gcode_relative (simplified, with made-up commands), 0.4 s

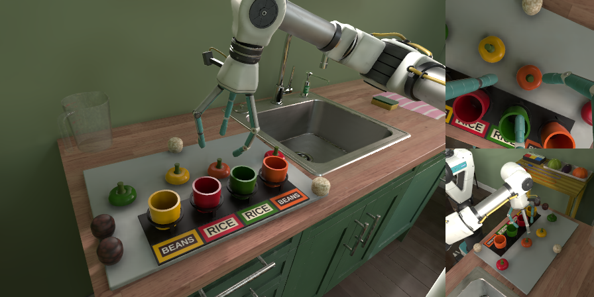R 517 28 126, 17 9 -98, -7 -99 -10, 75, tips 0 -44 199, 38 22 200, -38 22 200. Camera 54 297 444, 73 -43 -53, -48 -88 6

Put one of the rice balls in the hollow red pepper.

G91 G1 X85.5 Y26.6 Z-18.2 A-2.7 B6.0 C-1.3 S75.9
